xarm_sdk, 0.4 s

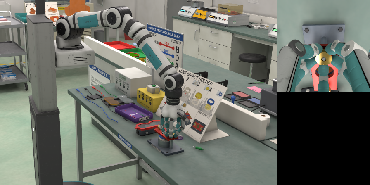R 395 -579 91, 0 0 -100, -66 75 0, 22, tips 0 -18 147, 17 -5 147, 12 16 146, -11 15 146, -18 -6 147. Base. Camera -373 -2093 861, 35 88 -32, 93 -36 2
arm.set_servo_cartesian([394.5, -578.9, 90.8, -179.9, 0.3, -138.7])
arm.set_gripper_position(118)
arm.move_thumb(0.0, -18.3, 147.0)
arm.move_index(17.4, -5.3, 146.8)
arm.move_middle(11.6, 15.8, 146.2)
arm.move_ring(-11.5, 15.1, 146.4)
arm.move_little(-18.3, -5.7, 146.9)
base.move(0.0, 0.0, 0.0)

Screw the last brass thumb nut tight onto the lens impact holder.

arm.set_servo_cartesian([394.1, -578.1, 90.7, -180.0, 0.3, -133.1])
arm.set_gripper_position(125)
arm.move_thumb(0.0, -19.4, 147.0)
arm.move_index(18.4, -5.4, 146.9)
arm.move_middle(11.7, 16.9, 146.3)
arm.move_ring(-11.5, 16.2, 146.4)
arm.move_little(-19.3, -5.8, 146.9)
